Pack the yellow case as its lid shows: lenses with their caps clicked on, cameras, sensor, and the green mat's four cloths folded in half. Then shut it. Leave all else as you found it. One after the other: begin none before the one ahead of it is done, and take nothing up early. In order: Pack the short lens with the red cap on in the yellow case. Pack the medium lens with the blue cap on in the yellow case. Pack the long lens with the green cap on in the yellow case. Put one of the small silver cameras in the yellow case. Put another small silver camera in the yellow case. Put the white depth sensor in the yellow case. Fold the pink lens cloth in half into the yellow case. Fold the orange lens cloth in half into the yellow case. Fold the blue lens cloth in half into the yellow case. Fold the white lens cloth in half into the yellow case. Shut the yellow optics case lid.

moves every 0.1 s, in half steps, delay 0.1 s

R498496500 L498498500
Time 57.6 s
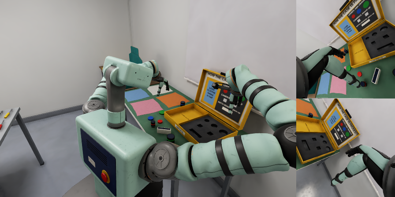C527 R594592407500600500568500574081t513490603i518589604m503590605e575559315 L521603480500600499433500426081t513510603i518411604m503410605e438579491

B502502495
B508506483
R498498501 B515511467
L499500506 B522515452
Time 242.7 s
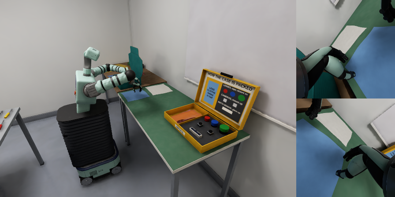C527 R466668628500600500596500527042t512512604i518567605m504566605e459598554 L457668670500600500404500473042t513488605i518434606m503433606e374623708

R500516492500482500500 L464518479500482500500
R499518494500486500500e510526486 L469518482500484502500
R499516496500488500500 L475516486500488502500
R499516496500490500500 L479516487500490502500
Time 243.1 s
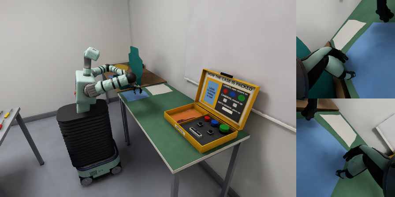C527 R466673627500600500592500539042t512512604i518567605m504566605e461602550 L450673666500600500408500460042t513488605i518434606m503433606e373624709

R499514498500492500500 L484514490500492500500
R499516498 L489514493
R499522498500498500500 L495520495
R499526498 L499526498
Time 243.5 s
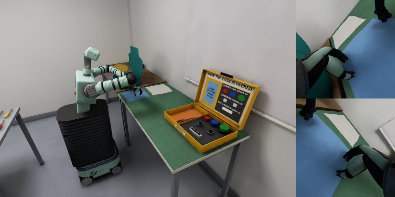C527 R466677627500600500590500543042t512512604i518567605m504566605e462605549 L447677665500600500410500456042t513488605i518434606m503433606e374626708

R500524498 L498526500e503512497
R499520498 L499520498
R498514500 L499514498
R498512500 L499512498
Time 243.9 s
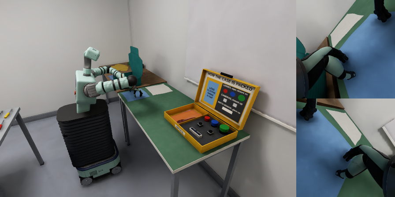C527 R466683627500600500590500544042t512512604i518567605m504566605e462608549 L447683665500600500410500456042t513488605i518434606m503433606e374628708

R499510498 L499508498
R499506498 L498506500
R499502498
hold
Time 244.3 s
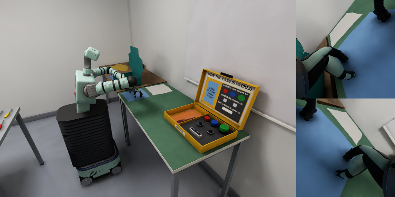C527 R466684627500600500590500544042t512512604i518567605m504566605e462610550 L447684665500600500410500456041t513488605i518434606m503433605e374630708

hold
Rt500505500i500495500m500496500 Lt500495500i500505500m500505500
hold
Rt500505500m500495500 Li500506500m500505500
Rt500505500i500495500 L499500498t500495500i500506500m500506500
Ri500495500m500495500 Lt500495500i500507500m500506500
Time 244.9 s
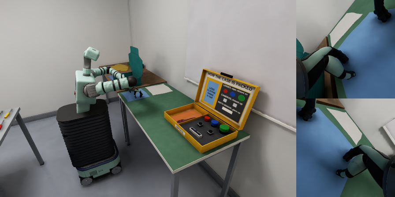C527 R466684627500600500590500544038t512514604i518565605m504564605e462610550 L447684665500600500410500456038t513487605i518436606m503437606e374630708

Rm500495500 Lt500495500i500508500m500506500
Rt500505500i500499500m500495500 Lt500494500i500504499m500506500
Rt500505500m500495500 Lt500494500m500506500
Rm500495500 Lt500494500m500506500
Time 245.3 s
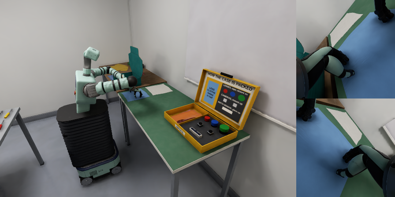C527 R466684627500600500590500544033t512515605i518564606m504558605e462610550 L447684665501600500410501456027t513482605i518439606m503445606e374630708

Rt500506500i500499500m500495500 Lt500494500m500506500
Rt500506500m500495500 Lt500493499m500506499
Rt500504500m500494500 Lt500492499m500506499
Rt500504499i500498499m500499499 Lt500497499m500506500
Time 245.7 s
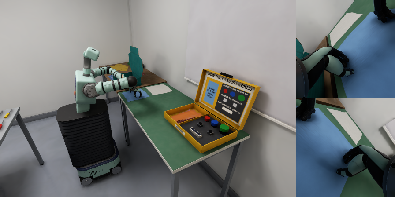C527 R466684627500600500590500544030t512517605i518564606m504555606e462610550 L447684664500600500410500456021t512479605i518441605m503451606e374630708

Rt501508498i500495499m500497498 Lm500505500
Rt501512497i500493499m500496498 Lm500505500
Rt501512497i500493499m500496499 Lm500506500
Lt500496499m500501500
